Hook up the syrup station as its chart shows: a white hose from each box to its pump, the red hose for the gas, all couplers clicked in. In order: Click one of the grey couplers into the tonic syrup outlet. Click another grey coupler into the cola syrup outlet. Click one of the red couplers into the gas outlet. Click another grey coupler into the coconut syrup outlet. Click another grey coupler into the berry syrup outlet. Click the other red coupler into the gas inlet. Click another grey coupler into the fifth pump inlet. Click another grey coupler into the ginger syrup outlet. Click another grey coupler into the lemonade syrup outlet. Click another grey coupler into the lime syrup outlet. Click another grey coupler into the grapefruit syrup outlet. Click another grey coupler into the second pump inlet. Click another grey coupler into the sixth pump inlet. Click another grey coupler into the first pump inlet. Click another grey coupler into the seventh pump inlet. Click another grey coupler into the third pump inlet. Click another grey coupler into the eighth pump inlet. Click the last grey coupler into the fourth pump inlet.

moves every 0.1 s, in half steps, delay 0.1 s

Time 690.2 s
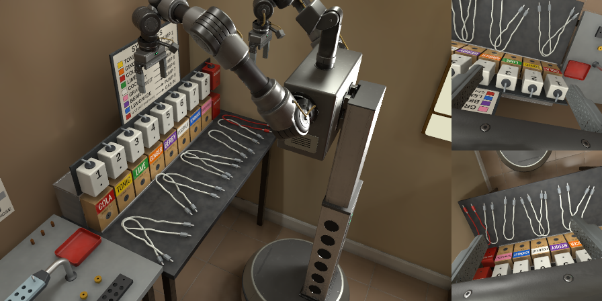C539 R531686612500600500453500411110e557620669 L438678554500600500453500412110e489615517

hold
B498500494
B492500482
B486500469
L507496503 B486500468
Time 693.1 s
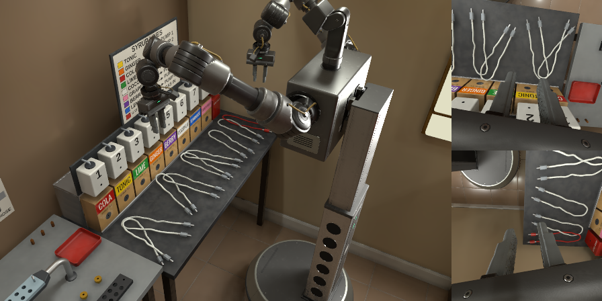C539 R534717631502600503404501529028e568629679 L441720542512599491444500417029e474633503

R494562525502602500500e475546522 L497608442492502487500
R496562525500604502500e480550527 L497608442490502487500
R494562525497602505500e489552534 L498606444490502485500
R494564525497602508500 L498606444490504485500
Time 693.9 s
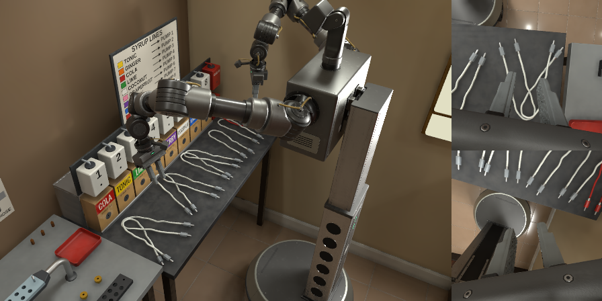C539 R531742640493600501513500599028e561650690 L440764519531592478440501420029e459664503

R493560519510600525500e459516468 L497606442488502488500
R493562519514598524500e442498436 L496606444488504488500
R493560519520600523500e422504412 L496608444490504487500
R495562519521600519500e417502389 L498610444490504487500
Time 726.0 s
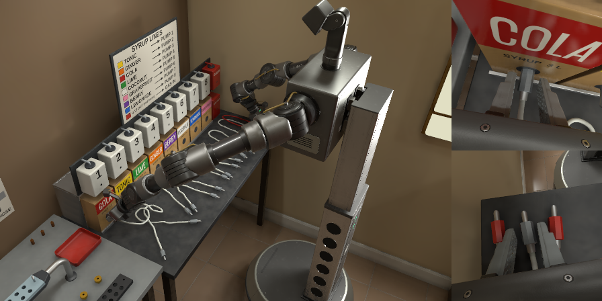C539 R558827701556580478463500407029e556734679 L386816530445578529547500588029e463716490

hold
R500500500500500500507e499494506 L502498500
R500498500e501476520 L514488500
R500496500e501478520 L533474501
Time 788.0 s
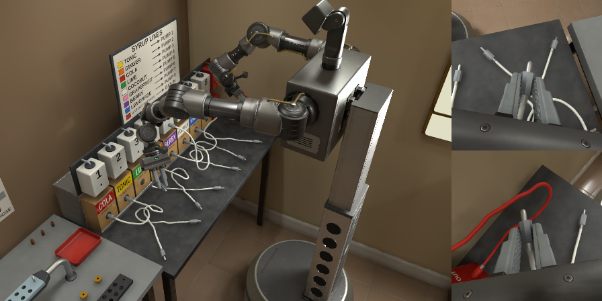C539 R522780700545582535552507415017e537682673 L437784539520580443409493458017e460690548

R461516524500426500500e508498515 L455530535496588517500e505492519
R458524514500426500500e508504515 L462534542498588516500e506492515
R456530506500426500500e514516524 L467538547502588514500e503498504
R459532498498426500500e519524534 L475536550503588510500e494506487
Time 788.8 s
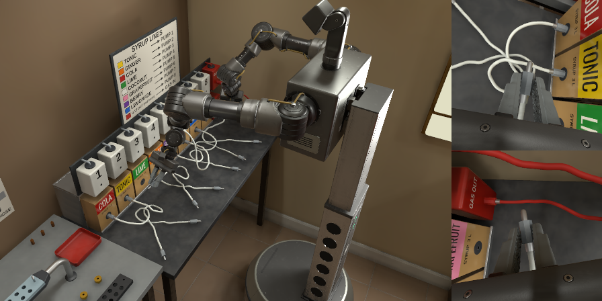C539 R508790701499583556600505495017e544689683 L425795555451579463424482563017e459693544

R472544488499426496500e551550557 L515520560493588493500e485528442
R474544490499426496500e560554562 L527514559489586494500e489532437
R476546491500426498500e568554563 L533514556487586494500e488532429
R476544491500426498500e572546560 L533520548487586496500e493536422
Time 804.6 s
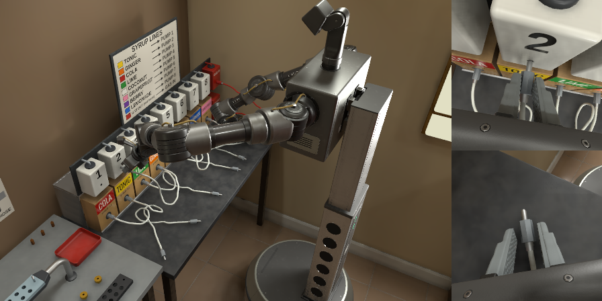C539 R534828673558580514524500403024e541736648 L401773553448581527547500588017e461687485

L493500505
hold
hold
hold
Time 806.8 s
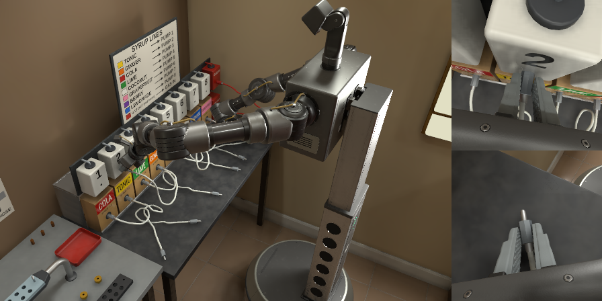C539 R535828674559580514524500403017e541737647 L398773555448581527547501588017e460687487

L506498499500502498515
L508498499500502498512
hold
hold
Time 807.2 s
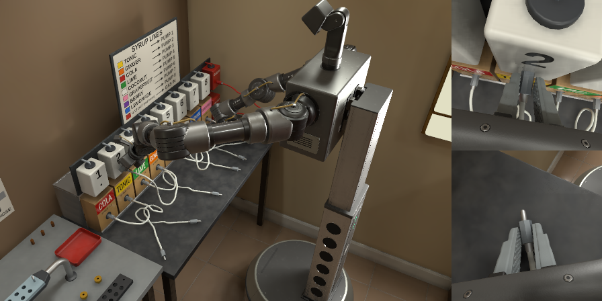C539 R535828673559580514524500403017e541737647 L399773555449581527547500588029e460687487

hold
L500500500500500500500
R498488502e492476527 L506494497
R494464499e484444559 L521482489
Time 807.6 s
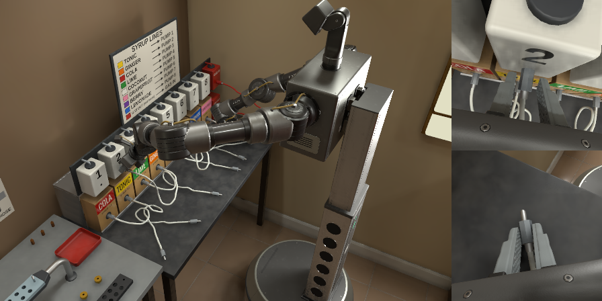C539 R535828673559580514524500403017e540736648 L399773555449581527547500588029e460687486

R483430492500494500500e477404576 L545476475500498500500
R471402482498480500500e471380563 L573478459500494500500
R460390476496460501500e466368533 L589490446500480498500
R453398471492440501500e462378502 L592508438499456494500
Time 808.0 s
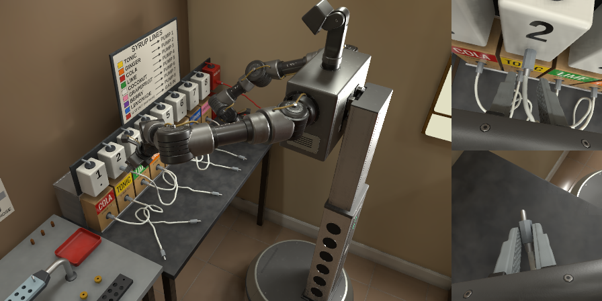C539 R531815672557580518531499405017e537722659 L408769550448581526545500589029e463685480

R447418469488426500500e469394478 L580520440497434490500
R441436470484420498500 L563526446496422484500
R433448471479418497500 L552530454497416480500
R431460470479418495500 L546534453500412476500
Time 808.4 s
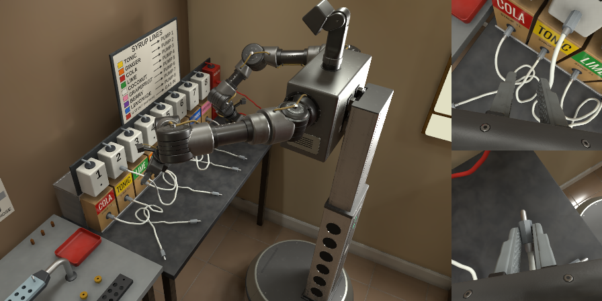C539 R519798665542583537576491435017e530698655 L424774538449586500499499600029e461684484

R428464464483416494500 L543538447502412475500e480504559
R423468461489414496500 L540542442505410479500e488510540
R421472461496414499500e490468457 L536546442504410487500e489510538
R420476465500416502500e494480475 L530548443501410496500e489512536
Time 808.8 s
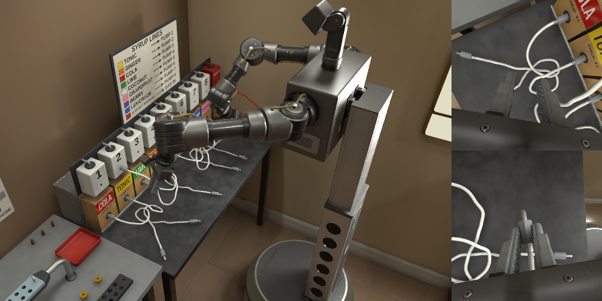C539 R505792658521585548598484485017e527690646 L432781527467592479445500583029e459685492

R421478469503416508500e499486496 L524550446494412503500e486522544
R421476471506416513500e502486512 L520550446489414506500e488528554
R423472473507416517500e506482529 L518550447481414509500e486530573
R423466473505414521500e514480551 L514552447477414509500e491540576
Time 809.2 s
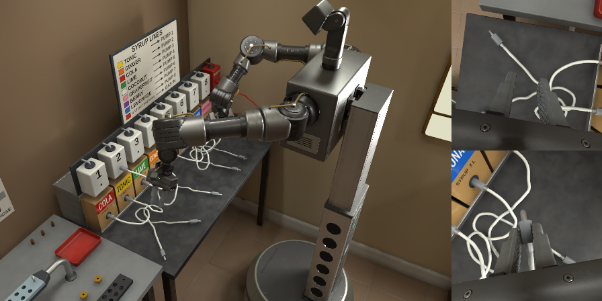C539 R492788653492584554594489532017e527688645 L435790519480590462412501547029e457689498

R422462479501416520500e522488582 L512552448475416506500
R417458484499416518500e534496606 L512558448476414502500
R408454495496426515500e537488600 L510564446480420501500e505574560
R394450508497444508500 L506576445488432500500e510580543
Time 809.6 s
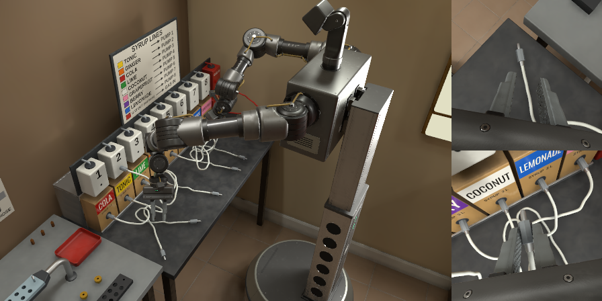C539 R475780649453580538561498580017e532685662 L438802507509581442401501486029e456702514

R393456518499464504500 L502578447494452501500e514578526
R414470519498482502500 L502568459498474500500e515566516
R444486518 L500550474
hold
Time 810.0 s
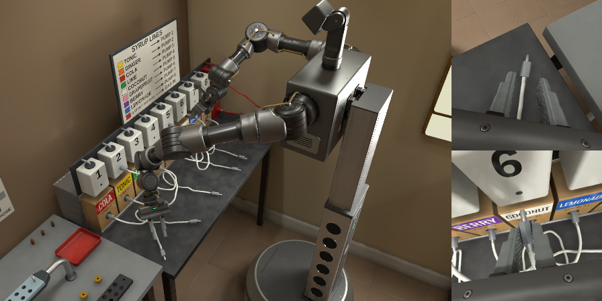C539 R458774651446579529547499589017e533682665 L438815499522580443406500465029e459714519

R493500509 L500506500
hold
hold
hold
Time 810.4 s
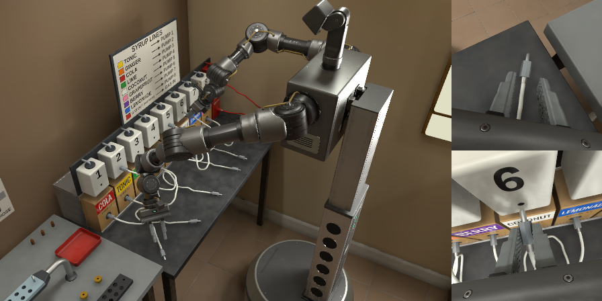C539 R457774653446579529547500588017e533683665 L438815499521580443406500465029e459715519

hold
L500500498
hold
L500498498
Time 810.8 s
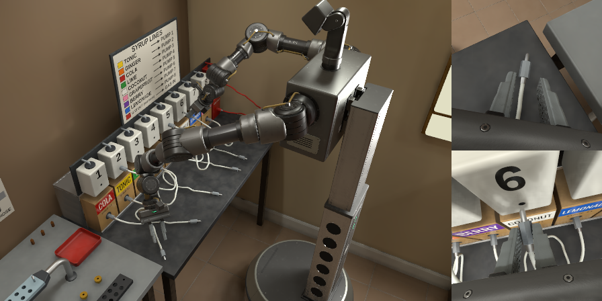C539 R457774653446579529547500588017e533683665 L438816499521580443406500465029e459715519

hold
L500500498
hold
hold
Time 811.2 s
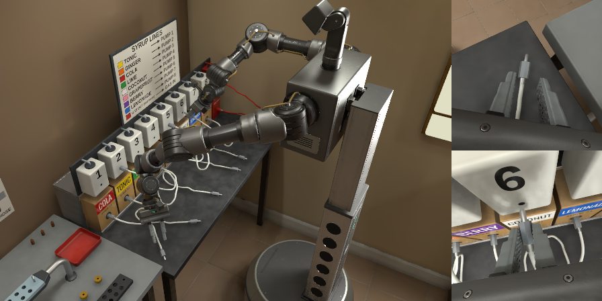C539 R457774653446579529547500588017e533683665 L438816499521580443406500465029e459715519

hold
hold
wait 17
L506512487500498500500
L512526472
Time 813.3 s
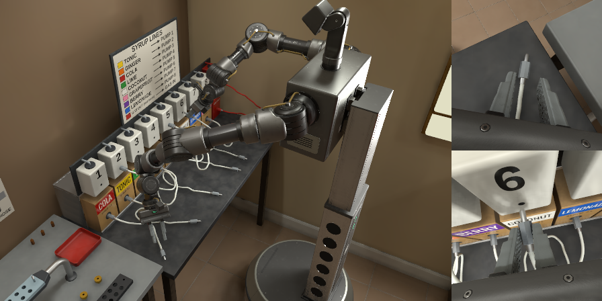C539 R457774653446579529547500588017e533683665 L438816498521580443406500465029e459716518

L517536465500496500500
L514538470
L510538484
R500498502498500498500 L505538493
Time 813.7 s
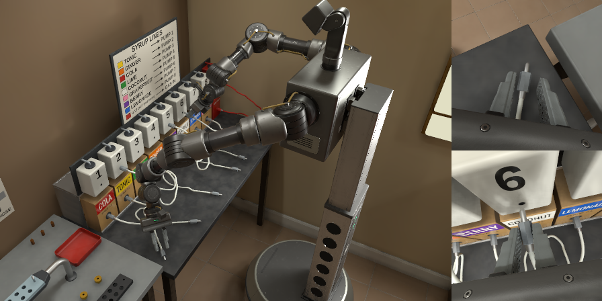C539 R457774652446579529547500588017e533683665 L441823493522580444407500463029e461721516

R500498502494500489500 L502530502
R498498502489500479500 L500520500500500500471
R498496500486500474500 L500510500
R500496500484500474500
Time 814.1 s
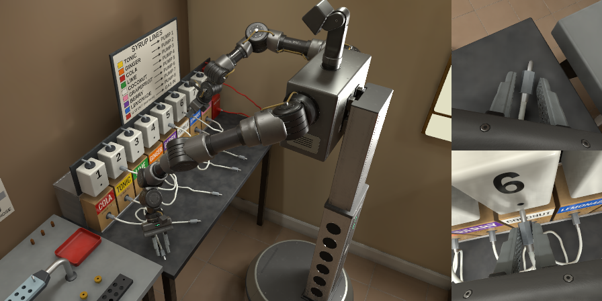C539 R457774653453584525547500588017e533682664 L441827493522580444407500463029e462725518

R500496500489500481500
hold
hold
hold
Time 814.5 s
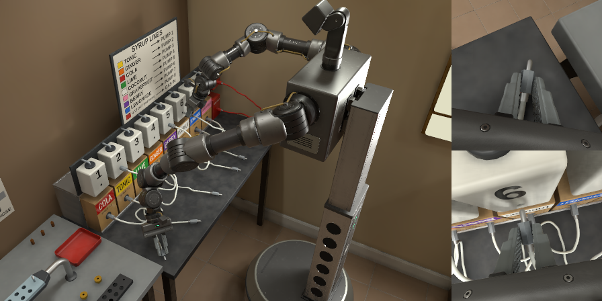C539 R457774653462590520547500588017e532682662 L441828493522580444407500463017e463726519

hold
hold
hold
hold
L502498500
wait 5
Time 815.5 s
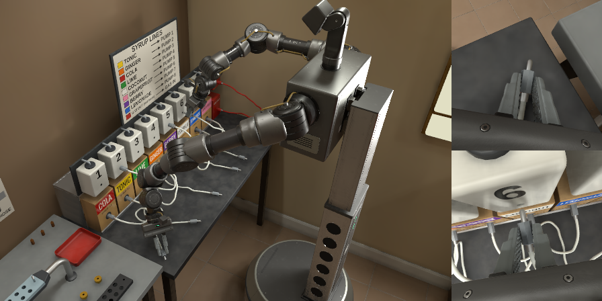C539 R457774653462590520547500588017e532682662 L441827493522580444407500463017e463725518

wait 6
R498500500501500504500
R496500501503500508500
R492500503
R489500506
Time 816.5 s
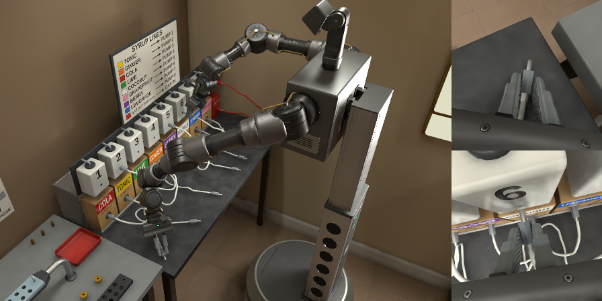C539 R456774653459589521547500589017e533682663 L441827493522580444407500463017e463725518

R483498509
R481500511
R477498511
R475496512
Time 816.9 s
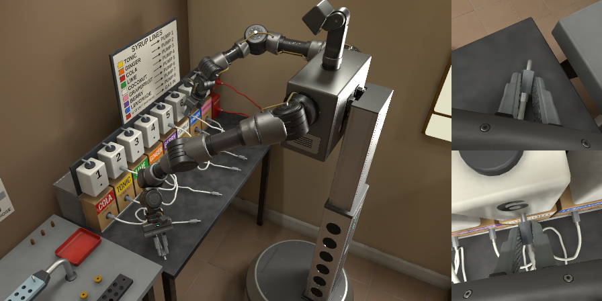C539 R453774655460589521546500589017e532684661 L441827493522580444407500463017e463725518

R479498511e497514494
R479498511e500520502
Re501516504
L498502502500500500500
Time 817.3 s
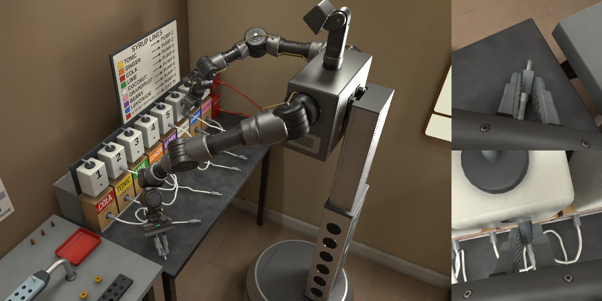C539 R452774656460589521547500589017e531686660 L442827493522580444407500463017e463726518

R496498503
R504498497
R506498497
hold
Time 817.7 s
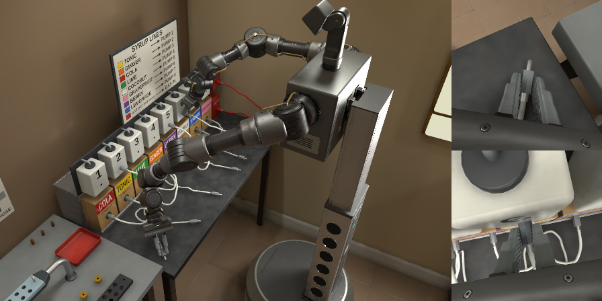C539 R452774656459589522547500588017e532686662 L441828493522580444407500463017e462725518

hold
hold
R506498497500500500514
R505498495500500500512
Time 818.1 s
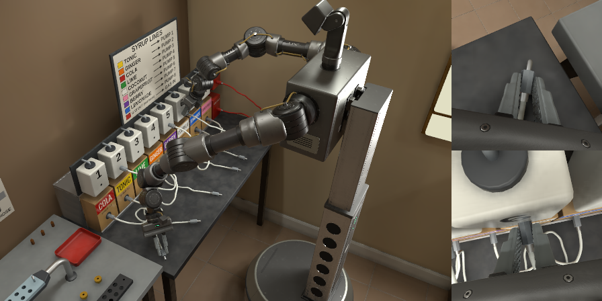C539 R452774656459588522547500588017e532686662 L441828493522580444407500463017e462725518

hold
hold
R510492497 L501486494
R523480489 L504464485
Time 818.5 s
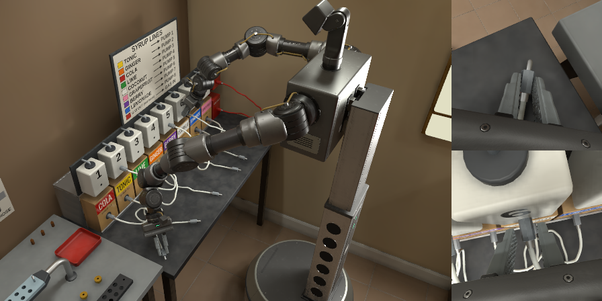C539 R453773655459588522547500588029e532685662 L441827493522580444407500463017e462725518

R550474470500506500500 L504428475500502500500
R583478447500518498500 L509392466500504500500
R598494437497540496500e493484483 L508370471502520500500
R589506442495566491500e475502443 L502370488502544498500
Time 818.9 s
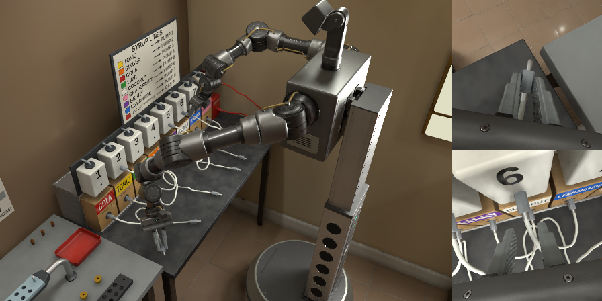C539 R466770647462589525556501583029e533681665 L442809488519580443405500468017e458707502

R572518451490586487500e468508418 L496390511502568498500
R559526459485598482500e468506406 L485414533501582496500
R554528466482600485500e476496417 L479436548501588496500
R550528468478600487500e486498445 L473452561503588493500
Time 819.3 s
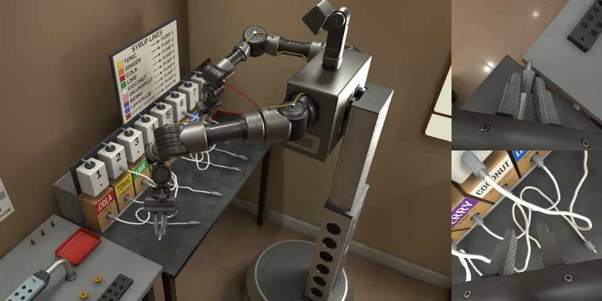C539 R477774639488594532592499538029e528681650 L440792492492581442401502516017e458691495

R550530468476598491500e492510475 L469462567503590493500
R548536469479598495500e497528492 L466472570501588496500
R546540469486598498500e498530500 L460476571500588498500
R544546469494600499500e498540498 L453480568500588500500
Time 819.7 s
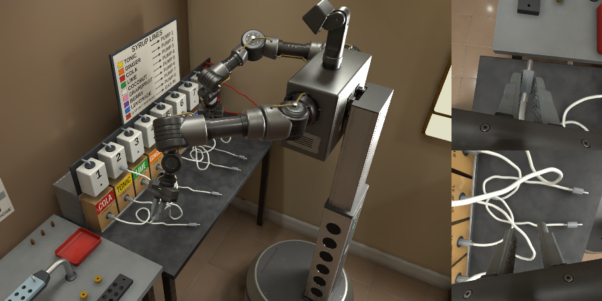C539 R485779634506597522599497483029e527683647 L435786503468582453422504562017e458686495

R538544472499598496500e496538488 L449480562500588502500e519504435
R538548470505596491500e494548473 L447482552501586506500e533530394
R534544473508592489500e494544460 L445480540503582508500e548540372
R533546475510588484500e493552454 L440476531503578510500
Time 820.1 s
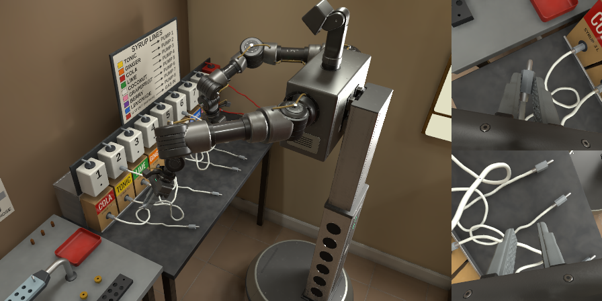C539 R494789628523597512564495423029e527693643 L424782515445581481473504596017e463688479

R529546478510586482500e497554452 L437474527505578509500
R529552479505588481500e500558462 L429472529507580509500
R528556482501590482500e506556485 L423470528507582509500
R529570479498588486500e513564518 L403468530507572507500
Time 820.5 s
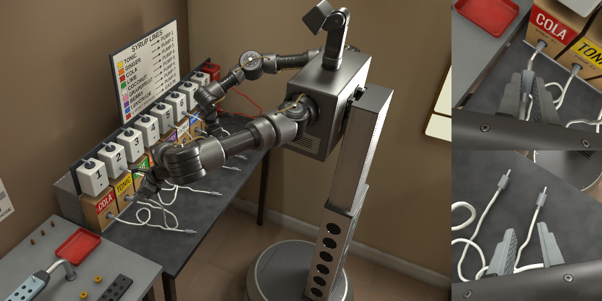C539 R498797624536593501518494402029e526700636 L413779520439579508516502599017e471689464

R531582477497582490500e521574543 L392468532505556505500
R525584480497556496500e521570535 L400476535502532502500
R517572489500528498500 L426486531
R507546495 L458494518500504500500
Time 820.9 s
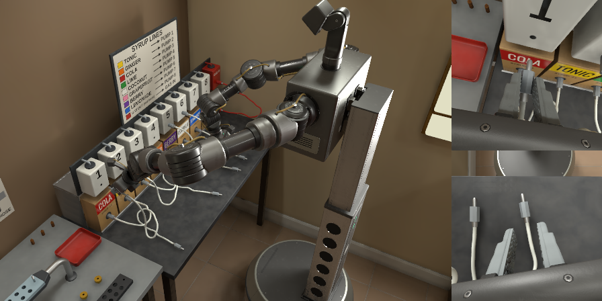C539 R504813620538591482472493404029e530716640 L393774527443577529547501588017e470689466

hold
R501502496500500502500
hold
hold
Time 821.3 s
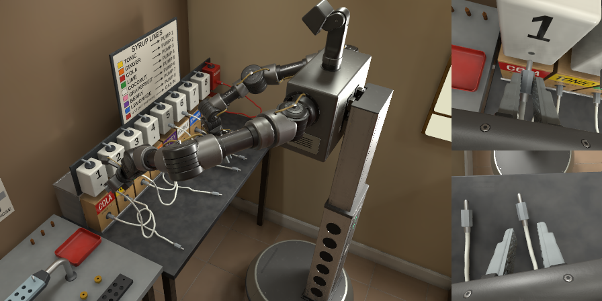C539 R504816619538591482471494404029e530718639 L391773526443577530547501588017e469689467

L501500504
hold
hold
hold
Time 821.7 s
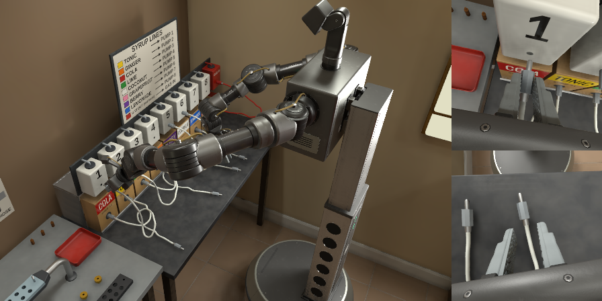C539 R504816620537591482471493405029e531718639 L391774527443577530547501588017e469689468

L500500500
hold
hold
hold
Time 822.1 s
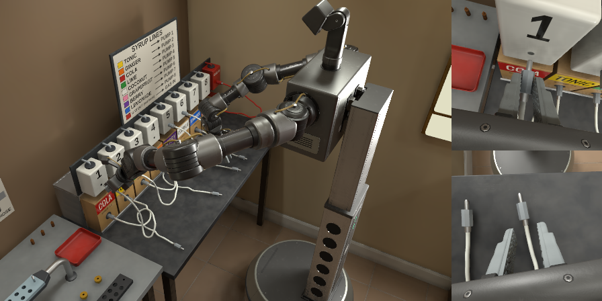C539 R504816620537591482471493404029e531718639 L391774527443577530547501588017e469689468

L502500500
L500500500500500498500
L494498503499500494500
L489496506497498490500
L485496508
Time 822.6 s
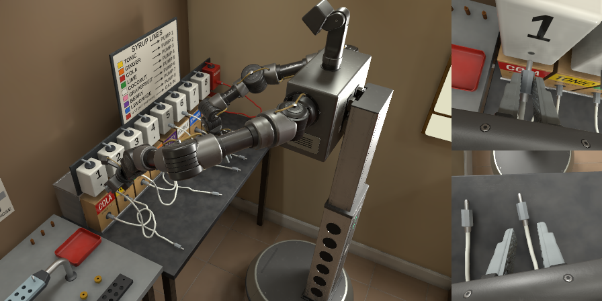C539 R504816620537591482471493404029e530718639 L391774527444578530547500588017e468689468

R508506499 L485498510
R527520494 L483500509500500500500
R541530488500502500500 L481500511
R543536488 L478498513
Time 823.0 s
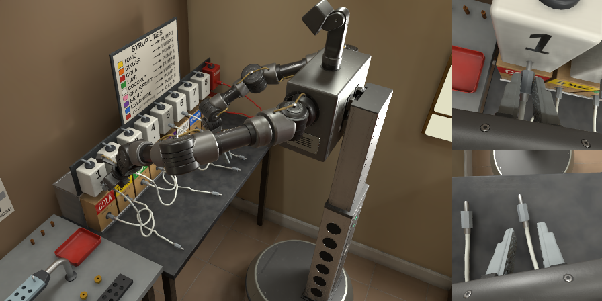C539 R506817619537591482471493404029e531718641 L388774529447580528546500589017e466688472

R531536491498502502500 L478498513
R518540495 L479498511
R504536499 L481498511
R498528500
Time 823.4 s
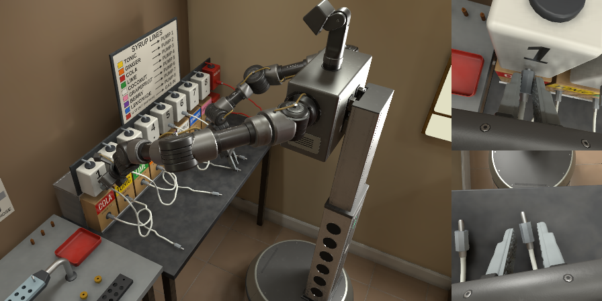C539 R513824617536591481470493405029e534723647 L386774530448580528546500589017e465688476

R496516501500500500472 L492498503
L502498500
R498504502 L508498497
hold
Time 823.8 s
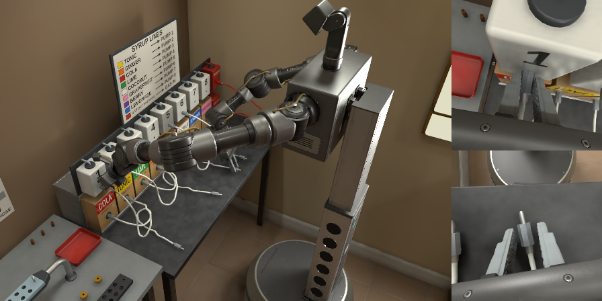C539 R512828617536591481470492405021e534726644 L385774530447580528546500589017e465688475

L508496499
hold
hold
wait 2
L508496499500500500515
